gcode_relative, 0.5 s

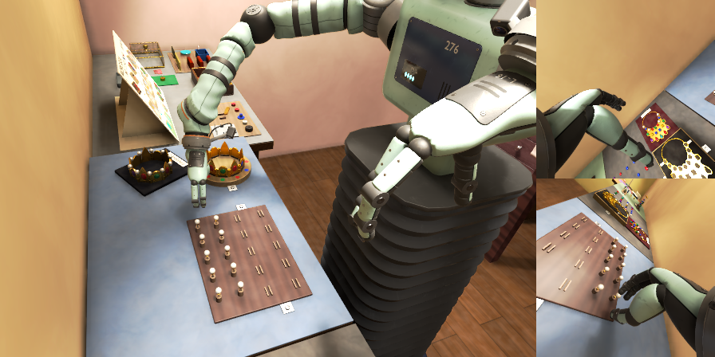R 504 -132 79, 0 0 -100, 34 94 0, 27, tips 13 20 105, 20 59 106, 5 59 106. L 420 372 462, 0 0 -100, -100 0 0, 81, tips 13 10 103, 18 -89 104, 3 -90 105. Base. Camera 615 533 651, -31 -73 -61, -94 34 6

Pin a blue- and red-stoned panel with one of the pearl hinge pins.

T1 G91 G1 X18.4 Y27.9 Z-29.4 A0.0 B0.4 C2.7 S26.8
T2 G91 G1 X-0.1 Y0.6 Z-0.1
